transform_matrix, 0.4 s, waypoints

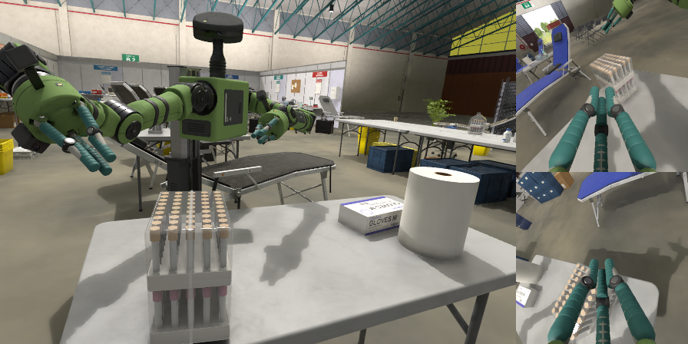R 351 -787 316, 86 -12 -49, -13 -99 0, 13. L 381 -330 305, 6 -98 -17, -99 -8 11, 12. Camera 691 -1058 412, -38 89 -25, 91 40 5
right matrix: 0.490 -0.134 0.861 0.351 -0.064 -0.991 -0.118 -0.787 0.869 0.003 -0.494 0.316; gripper: 0.013
left matrix: 0.120 -0.991 0.056 0.381 -0.165 -0.075 -0.983 -0.330 0.979 0.108 -0.173 0.305; gripper: 0.012

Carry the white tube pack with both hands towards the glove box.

right matrix: 0.491 -0.135 0.861 0.351 -0.064 -0.991 -0.119 -0.788 0.869 0.003 -0.495 0.213
left matrix: 0.120 -0.991 0.057 0.380 -0.166 -0.076 -0.983 -0.330 0.979 0.109 -0.174 0.203
